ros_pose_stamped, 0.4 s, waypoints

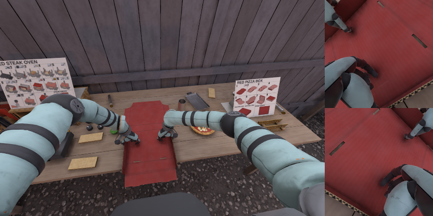R 467 -96 21, -8 -40 -92, 17 90 -40, 41, tips 13 2 98, 12 73 98, 5 37 62. L 467 130 23, -7 40 -91, -15 90 40, 41, tips 13 -2 98, 13 -75 98, 5 -37 63. Base. Head -8 44. Camera 84 -12 697, 70 -10 -71, -14 -99 0
right_pose: {position: {x: 0.4670, y: -0.0959, z: 0.0214}, orientation: {x: -0.089, y: -0.974, z: 0.205, w: 0.020}}
right_gripper: {position: 0.0406}
right_thumb: {thumb_x: 0.0129, thumb_y: 0.0018, thumb_z: 0.0977}
right_index: {index_x: 0.0120, index_y: 0.0733, index_z: 0.0979}
right_middle: {middle_x: 0.0053, middle_y: 0.0366, middle_z: 0.0621}
left_pose: {position: {x: 0.4674, y: 0.1299, z: 0.0227}, orientation: {x: 0.080, y: -0.975, z: -0.206, w: 0.017}}
left_gripper: {position: 0.0411}
left_thumb: {thumb_x: 0.0128, thumb_y: -0.0022, thumb_z: 0.0976}
left_index: {index_x: 0.0127, index_y: -0.0751, index_z: 0.0983}
left_middle: {middle_x: 0.0053, middle_y: -0.0366, middle_z: 0.0626}
base: {forward: 0.0000, left: 0.0000, turn_left: 0.000}
head: {pan: -0.138, tilt: 0.769}

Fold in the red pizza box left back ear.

right_pose: {position: {x: 0.4674, y: -0.0956, z: 0.0202}, orientation: {x: -0.089, y: -0.974, z: 0.206, w: 0.021}}
right_gripper: {position: 0.0404}
right_thumb: {thumb_x: 0.0122, thumb_y: 0.0034, thumb_z: 0.0976}
right_index: {index_x: 0.0131, index_y: 0.0771, index_z: 0.0988}
right_middle: {middle_x: 0.0053, middle_y: 0.0365, middle_z: 0.0625}
left_pose: {position: {x: 0.4702, y: 0.1497, z: 0.0377}, orientation: {x: 0.081, y: -0.975, z: -0.206, w: 0.017}}
left_gripper: {position: 0.0393}
left_thumb: {thumb_x: 0.0131, thumb_y: -0.0028, thumb_z: 0.0975}
left_index: {index_x: 0.0129, index_y: -0.0755, index_z: 0.0985}
left_middle: {middle_x: 0.0053, middle_y: -0.0368, middle_z: 0.0625}
base: {forward: 0.0003, left: -0.0004, turn_left: 0.000}
